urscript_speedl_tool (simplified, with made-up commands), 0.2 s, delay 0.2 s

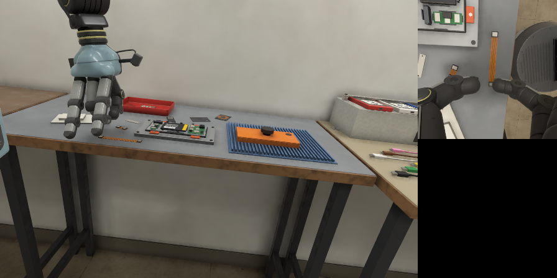R -225 209 588, 17 98 -4, -6 -3 -100, 17, tips 0 -23 158, 30 125 157, 0 17 160, -30 121 160. Camera 254, 4 37 93, 100 -10 0

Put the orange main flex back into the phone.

speedl(in_tool([-0.011, 0.001, 0.030, 0.00, 0.03, -0.03]), a=5)
rq_move(237)
set_thumb([0.000, -0.007, 0.009])
set_index([0.000, 0.014, -0.014])
set_middle([0.000, 0.024, 0.016])
set_ring([0.000, 0.013, -0.009])
